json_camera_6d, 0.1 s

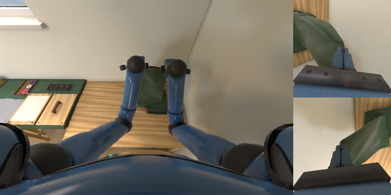R 119 -181 641, -3 -27 96, 2 96 27, 6. L -32 -200 655, 6 -27 96, 6 -96 -27, 6. Base. Head 0 57. Camera 1755, 0 -54 -84
{"right": {"position": [0.119, -0.181, 0.641], "rotation": [1.000, -0.024, 0.020, 0.018, 0.962, 0.274], "gripper": 0.006}, "left": {"position": [-0.032, -0.200, 0.655], "rotation": [-0.997, -0.070, 0.042, 0.056, -0.961, -0.271], "gripper": 0.006}, "base": [0.000, 0.000, 0.000], "head": [0.002, 1.001]}

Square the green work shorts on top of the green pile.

{"right": {"position": [0.121, -0.176, 0.628], "rotation": [1.000, -0.024, 0.019, 0.018, 0.959, 0.282], "gripper": 0.003}, "left": {"position": [-0.030, -0.197, 0.642], "rotation": [-0.997, -0.071, 0.041, 0.056, -0.956, -0.288], "gripper": 0.004}, "base": [0.000, 0.000, 0.000], "head": [0.003, 1.001]}
